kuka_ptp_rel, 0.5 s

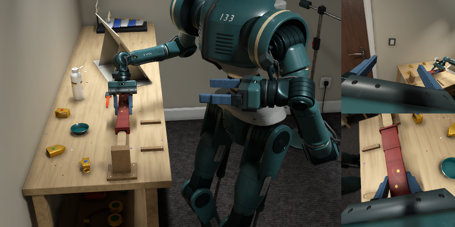R joints -29 38 20 116 -106 75 -64, 307 -326 77, 28 51 -81, 88 -47 1, 44. L joints -3 33 47 130 -72 77 -38, 366 309 436, 67 -74 -7, -74 -66 -13, 110. Torso joints 470. Base. Camera 942 1068 890, -46 -75 -48, -85 53 -2

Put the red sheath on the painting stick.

R: PTP_REL {A1 7.63, A2 -1.99, A3 -9.09, A4 1.98, A5 -7.17, A6 0.26, A7 7.94}
R: GRIP(33.7)
L: PTP_REL {A1 0.07, A2 0.11, A3 0.00, A4 -0.01, A5 0.02, A6 -0.02, A7 0.12}
